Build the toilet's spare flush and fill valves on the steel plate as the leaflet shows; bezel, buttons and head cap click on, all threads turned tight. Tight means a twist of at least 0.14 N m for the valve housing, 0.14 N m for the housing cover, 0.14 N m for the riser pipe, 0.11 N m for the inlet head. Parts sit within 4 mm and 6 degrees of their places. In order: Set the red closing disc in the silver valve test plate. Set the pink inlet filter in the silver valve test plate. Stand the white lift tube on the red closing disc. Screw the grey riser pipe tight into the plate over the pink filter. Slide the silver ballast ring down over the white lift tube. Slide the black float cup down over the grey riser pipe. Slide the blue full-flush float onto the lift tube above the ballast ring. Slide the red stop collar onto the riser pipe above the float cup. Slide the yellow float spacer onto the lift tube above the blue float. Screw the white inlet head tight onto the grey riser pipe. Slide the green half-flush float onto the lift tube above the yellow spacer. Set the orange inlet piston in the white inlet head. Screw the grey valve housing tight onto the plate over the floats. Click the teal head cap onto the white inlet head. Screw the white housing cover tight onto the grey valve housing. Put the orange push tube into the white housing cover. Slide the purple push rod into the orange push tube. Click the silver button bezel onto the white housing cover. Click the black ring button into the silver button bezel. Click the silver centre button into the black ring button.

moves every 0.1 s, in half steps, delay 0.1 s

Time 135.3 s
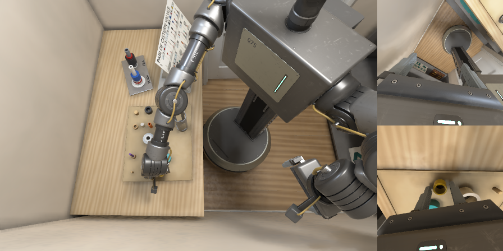C571 R451754277500600500403500474045e475657328 L564645256508599507459497591110e621557245

Re502504500
hold
R498500500500500500475
hold
hold
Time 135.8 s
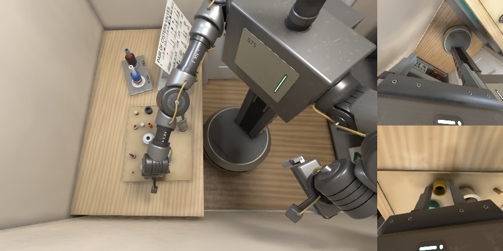C571 R450755277500600500403500474038e476658328 L564645256508599507459497591110e621557245

hold
hold
hold
R500482504
R498460510
R490434530
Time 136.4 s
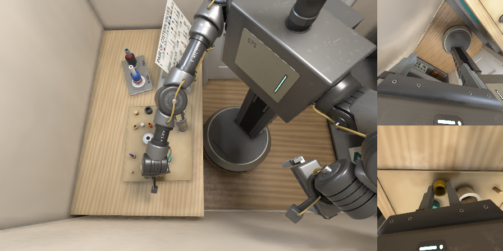C571 R451753277500600500403500474030e474657328 L564645256508599507459497591110e621557245

R485420554
R477416576
R475428590
R473440598e417450597
R473448602e429456595
